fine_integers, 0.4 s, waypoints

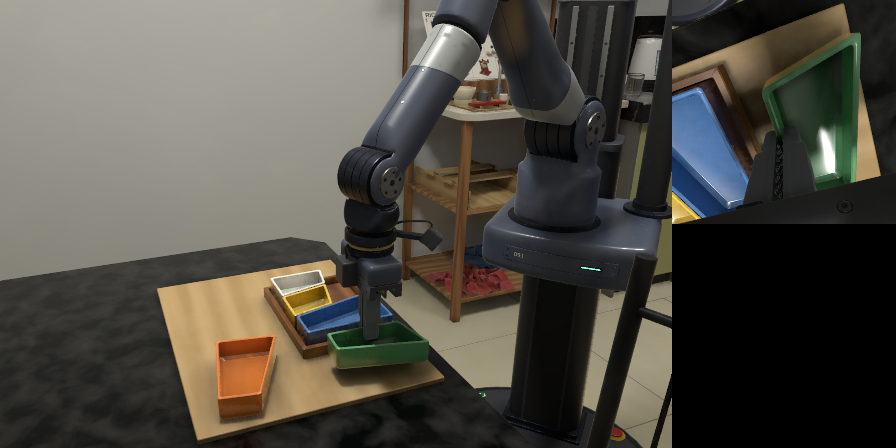R 508 -161 810, 0 0 -100, 66 75 0, 3. Base. Camera 1191 176 1249, -82 -46 -35, -49 87 -1
50760,-16071,80970,11122,29334,-30,326,0,0,0

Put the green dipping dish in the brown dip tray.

47855,-17892,85253,15120,27496,-74,38,2,-18,-1
